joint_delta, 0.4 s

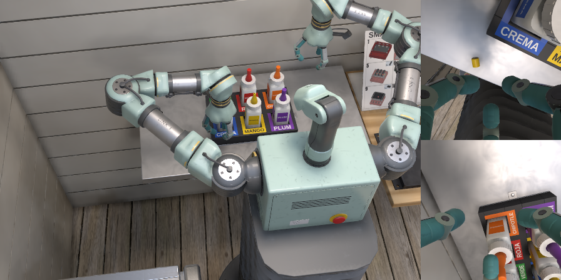R joints 106 28 -90 89 -117 119 65, 526 -129 237, 1 1 -100, -73 68 0, 60, tips 0 -38 146, 33 19 146, -33 19 146. L joints 107 50 -101 139 -112 100 23, 335 203 143, 0 0 -100, 83 -55 0, 28, tips 0 22 146, 19 -11 146, -19 -11 147. Torso joints 395. Base. Camera -661 318 1497, 58 -5 -81, -11 -99 -2

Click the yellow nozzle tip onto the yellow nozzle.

R501500500499500500499501t500499500i500500500m500500500 L386551508535384514999501t500501500i500500500m500500500 B500500500
